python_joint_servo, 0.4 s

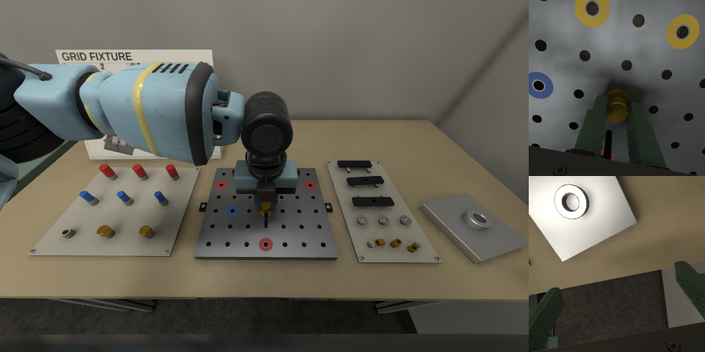R joints 69 116 -31 117 113 -89 12, 321 -522 135, -1 1 -100, 0 -100 -1, 110. L joints 135 13 -100 104 102 -80 88, 435 -4 39, -1 0 -100, 0 -100 0, 21. Torso joints 341. Base. Head 0 48. Camera 214 0 384, 67 0 -74, 0 -100 0
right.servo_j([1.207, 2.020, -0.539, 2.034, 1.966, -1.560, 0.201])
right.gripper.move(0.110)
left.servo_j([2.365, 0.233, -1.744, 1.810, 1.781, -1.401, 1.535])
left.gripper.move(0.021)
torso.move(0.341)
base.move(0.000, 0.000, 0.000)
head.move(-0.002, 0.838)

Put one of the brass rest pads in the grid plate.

right.servo_j([1.205, 2.019, -0.538, 2.033, 1.965, -1.561, 0.202])
left.servo_j([2.342, 0.230, -1.758, 1.811, 1.755, -1.387, 1.541])
left.gripper.move(0.011)
head.move(-0.005, 0.837)
